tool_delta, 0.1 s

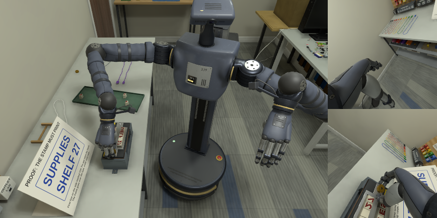R -225 767 572, 0 100 3, -7 3 -100, 27, tips 15 26 124, 23 67 125, 6 67 125, -10 40 60, -22 40 54. L 322 576 441, 0 100 0, 44 0 90, 96, tips 15 12 123, 21 -106 124, 4 -106 125, -12 -107 122, -28 -104 102. Base. Camera 1690, 0 67 74, 100 0 0

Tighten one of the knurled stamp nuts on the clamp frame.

R500501498499500464501t500500500i500499500m500500500r500499502l500500501 L500500500 B500500500
